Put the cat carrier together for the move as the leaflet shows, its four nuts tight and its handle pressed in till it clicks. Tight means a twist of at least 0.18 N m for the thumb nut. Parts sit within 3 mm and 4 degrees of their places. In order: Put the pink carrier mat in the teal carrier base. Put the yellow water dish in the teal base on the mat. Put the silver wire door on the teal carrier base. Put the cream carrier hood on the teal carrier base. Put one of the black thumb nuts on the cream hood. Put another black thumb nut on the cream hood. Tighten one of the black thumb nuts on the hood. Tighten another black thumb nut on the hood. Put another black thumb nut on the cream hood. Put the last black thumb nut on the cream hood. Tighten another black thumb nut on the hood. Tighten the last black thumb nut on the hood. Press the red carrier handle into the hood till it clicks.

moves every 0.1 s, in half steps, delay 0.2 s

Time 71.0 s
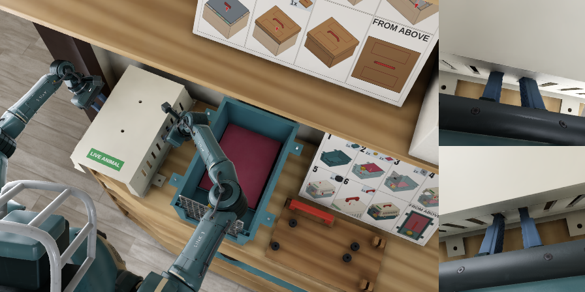C566 R451828411451584522540500591024e502759331 L401832432550584478460500408024e337781379

L502500501
hold
hold
R500502500500500500485 L500500500500500500490
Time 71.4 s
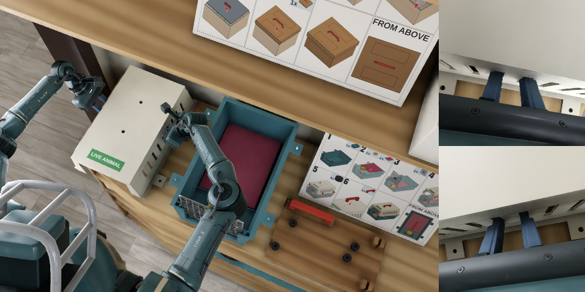C566 R451828411450584522541500591024e502759331 L401832432550584478460500408024e337782379

L500500500500500500485
hold
hold
hold
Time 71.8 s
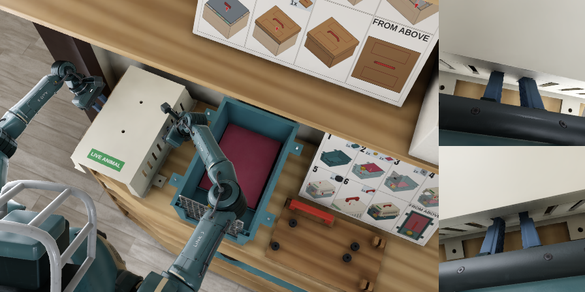C566 R451828411450584522541500591022e502759331 L401832432550584478460500408022e337782379

hold
R500498500e496490503 L502498501
R500486500e499486502 L500486500
R499468497e505478498 L499468497
R498440495e512462495 L496438494e492488503
R496418491500498500500e513450491 L495416488e475474501
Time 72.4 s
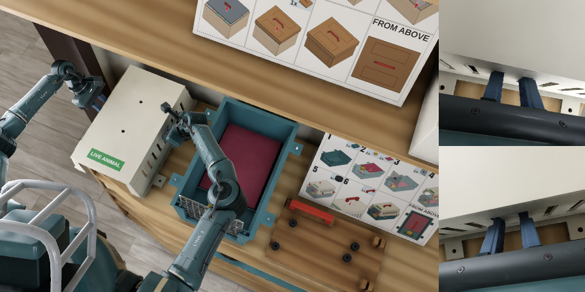C566 R451825411451584522540500591022e503756330 L401829432550584478460499408022e336780379

R495402488e513440487 L493402483
R494392486499498502500e512436486 L489392481501500498500
R496388489 L492390485501500498500
R504390493 L499392488
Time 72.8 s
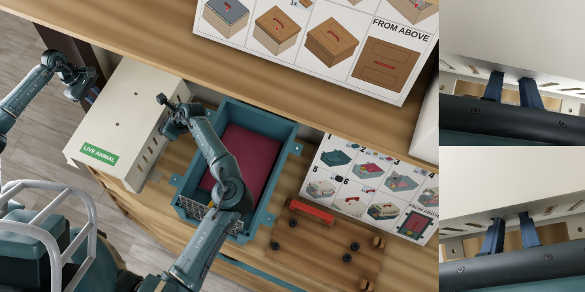C566 R450805408450584522539499592022e506743328 L400809429550584479461500408022e331773379

R518396491 L515398487
R537406485 L532408480
R558418477 L554418473
R574424472 L570424468
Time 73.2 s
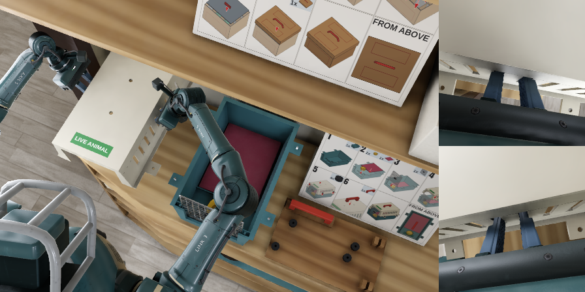C566 R453783405450584521538500592022e508733323 L403787426550584479462499408022e333765381

R581434467 L577434462
R585440464e537476452 L580442461
R590454462e537484452 L585456460
R596468460e538494454 L592470459502502501500
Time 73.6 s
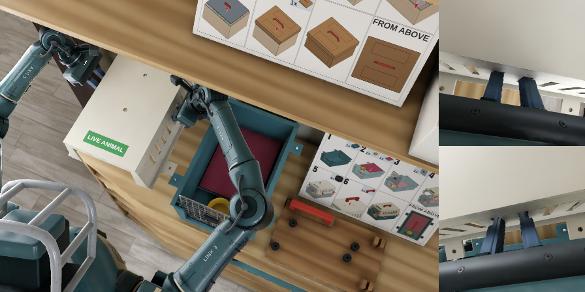C566 R469769398450584521538500592022e517727313 L419772419551584479462500408022e342760385

R601484459e540502451 L597484457
R604492458 L601494454
R604498458 L599500453
R604500458 L599502453
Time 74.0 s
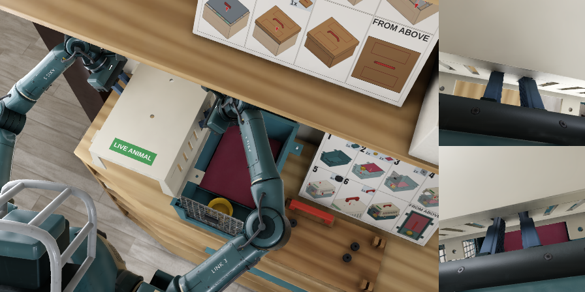C566 R490764389449584521538500592022e525728302 L440768410550584479462500407022e356757387

R605500456 L601502454
R605500456 L601500454
R605500456e516506468 L601500454
R599500458 L596502456
